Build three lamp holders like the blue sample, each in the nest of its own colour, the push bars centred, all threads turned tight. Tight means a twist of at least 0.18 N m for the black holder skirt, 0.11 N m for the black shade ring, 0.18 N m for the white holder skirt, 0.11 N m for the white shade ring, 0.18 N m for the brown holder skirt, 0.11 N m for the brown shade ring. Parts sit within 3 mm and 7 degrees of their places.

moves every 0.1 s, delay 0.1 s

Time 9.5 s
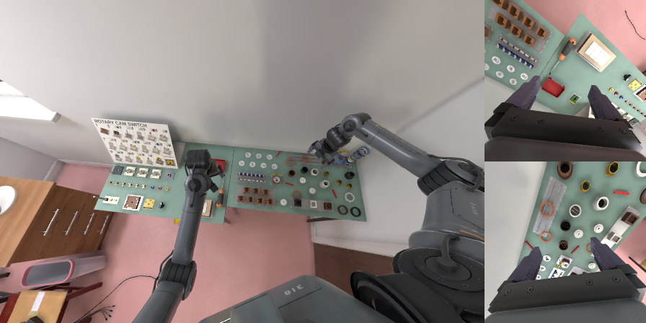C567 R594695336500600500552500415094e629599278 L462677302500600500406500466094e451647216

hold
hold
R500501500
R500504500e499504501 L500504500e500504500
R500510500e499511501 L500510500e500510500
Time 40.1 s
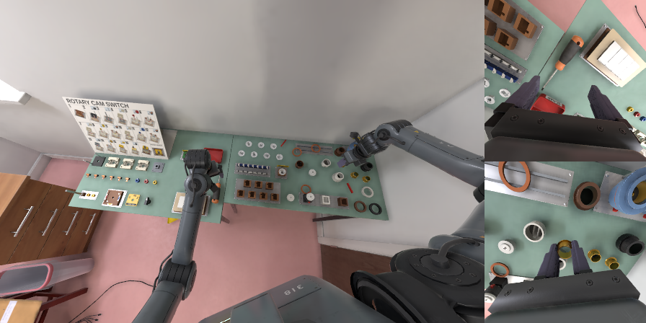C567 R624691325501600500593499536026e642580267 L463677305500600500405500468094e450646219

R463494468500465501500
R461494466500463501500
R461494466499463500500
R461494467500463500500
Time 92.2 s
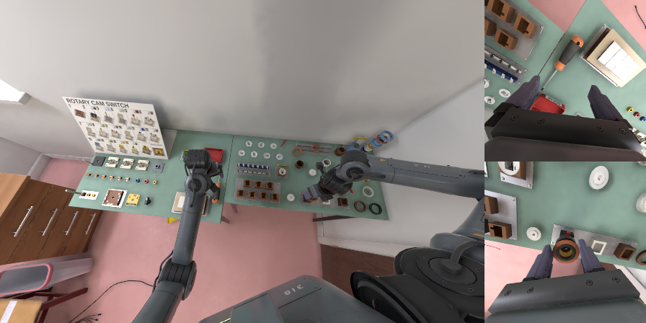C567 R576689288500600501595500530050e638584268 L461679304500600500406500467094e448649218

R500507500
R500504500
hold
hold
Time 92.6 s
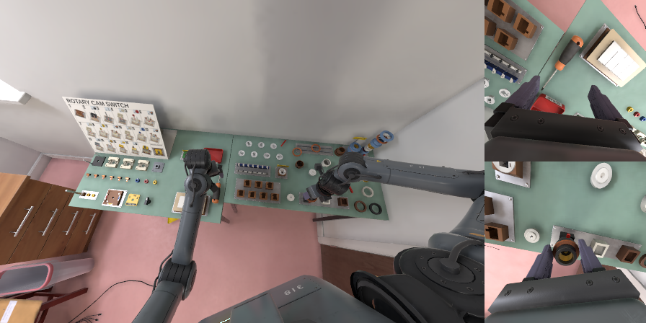C567 R576692288500600500595500530050e638586268 L461679304500600500406500467094e448649218

R500500500500500500511
hold
hold
hold
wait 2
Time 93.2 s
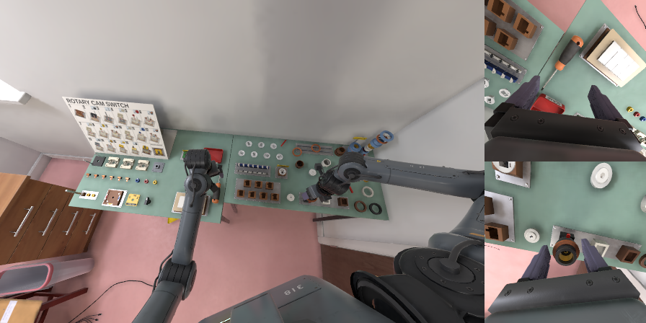C567 R576692288500600500595500530061e638586268 L461679304500600500406500467094e448649218

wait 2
R499488500500500500507
R500477500
R507473500500498500500
R514476497499495500500
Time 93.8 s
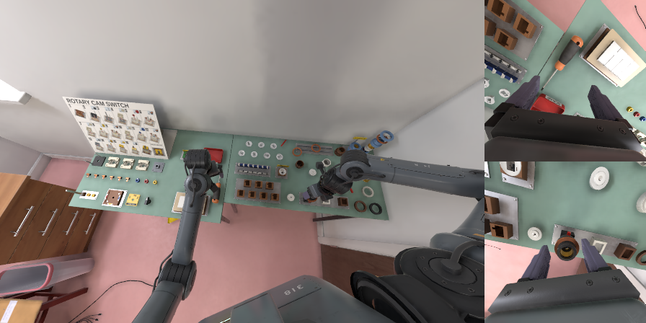C567 R577686288500600500595500530066e639581267 L461679304500600500406500467094e448649218

R526488495498491499500
R537502493497486499500
R546510491497483499500
R551511491498481499500
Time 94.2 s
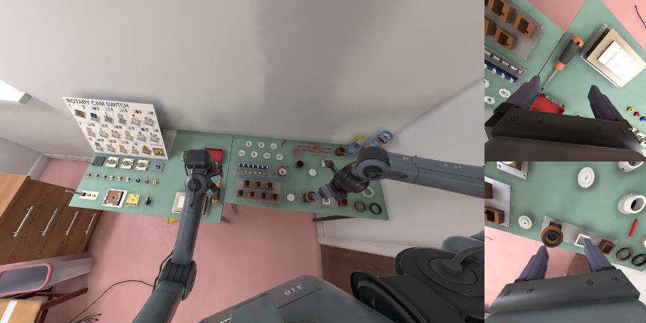C567 R592679286501600497589500545068e646567259 L463677305500600500405500468094e450646219

R553512491498480498500
R554512491498480498500
R553512490497480498500
R553512490497480497500
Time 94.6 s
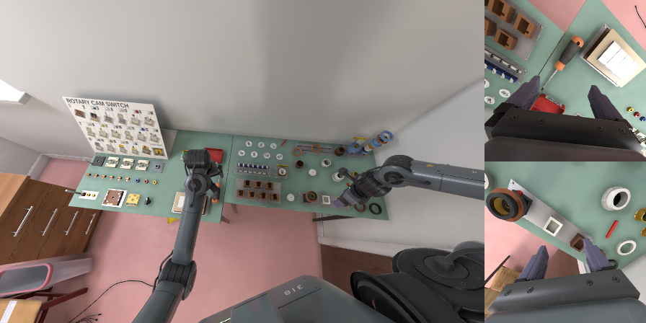C567 R613688281505600495571500570068e645560253 L461679304500600500406500467094e448649218

R553512491498481497500
R553512491499481497500
R553511491499480497500
R552511491499480497500e501498496
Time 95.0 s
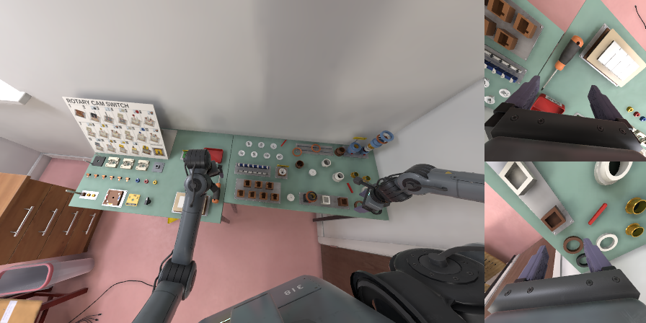C567 R639690277511599494548500588068e647553253 L463677305500600500405500468094e450646219

R548511492499482497500
R541510494499485498500
R529511495499489498500
R516512498500493499500
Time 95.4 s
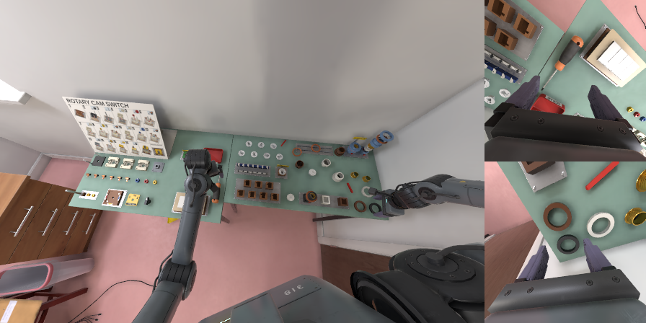C567 R657698274516599496524500597068e645558252 L461680304500600500406500467094e448649218

R506508499
R502503500
hold
hold
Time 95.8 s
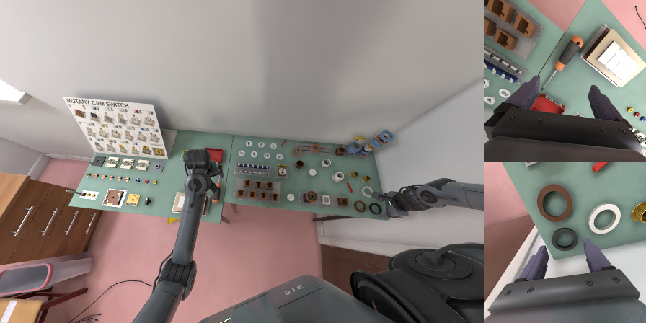C567 R659701273517599497520500598068e645560253 L461680304500600500406500467094e448649218

hold
hold
R498506500
R498513501
R498516500
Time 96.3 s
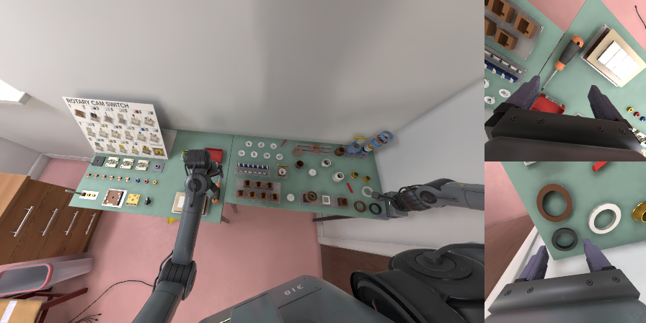C567 R659703273517599497520500598068e645562254 L461680304500600500406500467094e448649218

R499514500
R500508500
hold
hold
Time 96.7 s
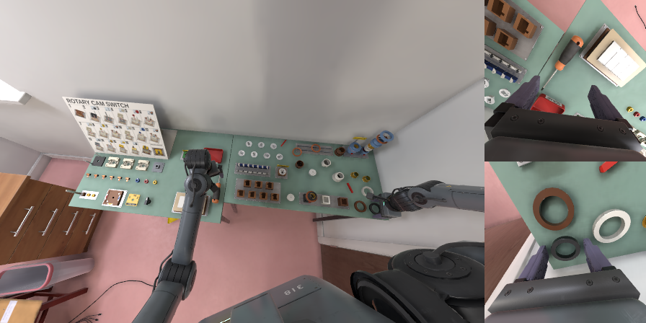C567 R658707274517599497520500598068e645566255 L461679304500600500406500467094e448649218

R500500500500500499476
R500500500
hold
hold
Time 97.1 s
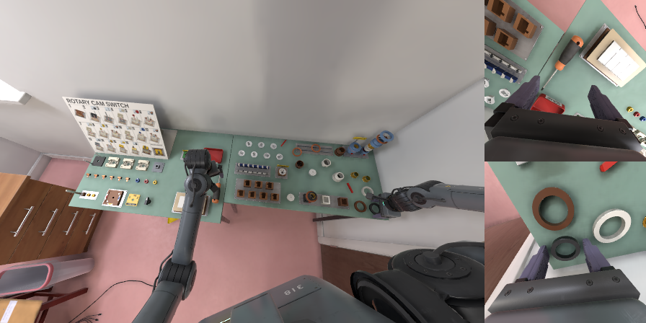C567 R658707273518598497520500598059e645566255 L461680304500600500406500467094e448649218

hold
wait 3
R497489500500499501500
R492480501
R482480503500496501500
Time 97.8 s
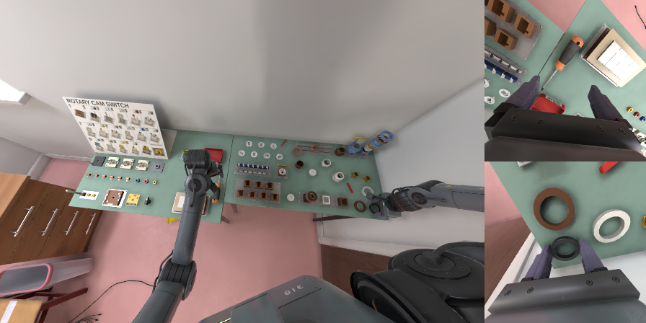C567 R658704273517598497519500598054e645562254 L461679303500600500406500467094e448649218

R469485505500493502500
R458487507500491503500
R450487509500490504500
R447486509500489504500
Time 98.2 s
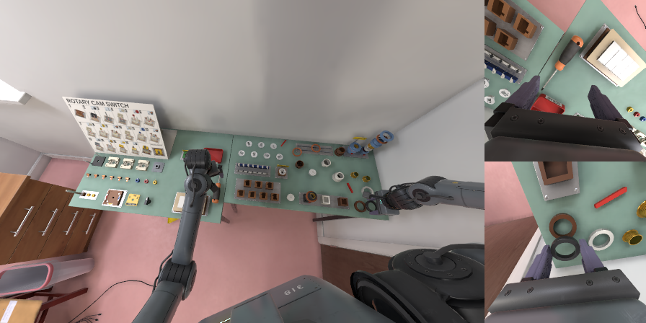C567 R643697276514599499508500600054e645557253 L461680303500600500406500467094e448649218

R446487508500489505500
R446487508500489505500
R446487508500489504500
R446487509499489504500
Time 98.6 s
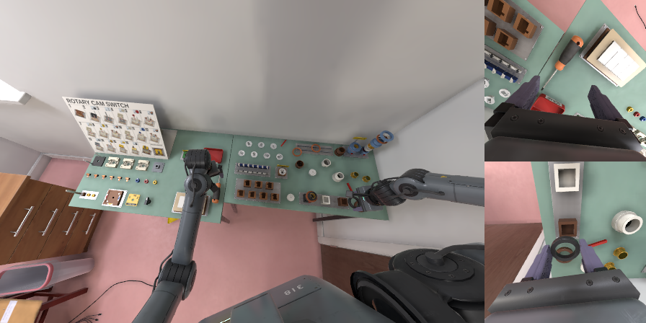C567 R619691280507600501491500600054e645558254 L461680303500600500406500467094e448649218

R446487509499489504500
R446487508499488504500
R447487507499489504500
R451488507499490504500
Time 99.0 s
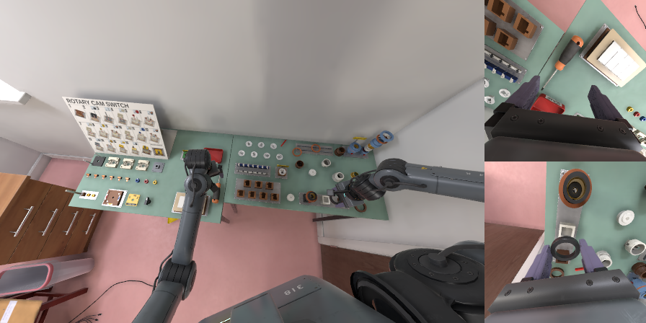C567 R597682284501600501474500597054e646565259 L463677305500600500405500468094e450646219

R457490506499491503500
R469498504499493502500
R481506503499496501500
R492506501
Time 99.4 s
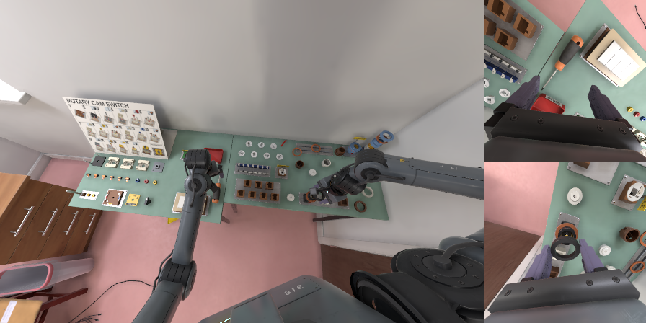C567 R582679287497600499464500593054e644574264 L463677305500600500405500468094e450646219

R498502500
hold
hold
hold
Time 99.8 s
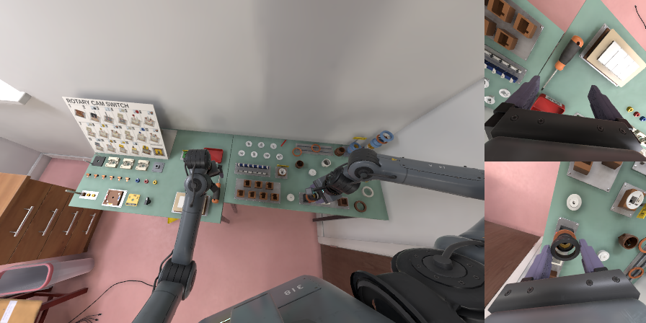C567 R577684286497600499462500592054e640580265 L461680304500600500406500467094e448649218

hold
R500500500
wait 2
R500504500
R499507500500499501500
R499506499
R500504499500500500500
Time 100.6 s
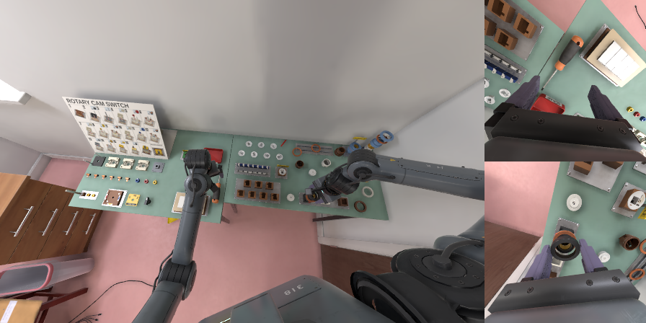C567 R580683287496600499462500592054e643578265 L463677305500600500405500468094e450646219

R499502500
R497501499
R497501499
hold
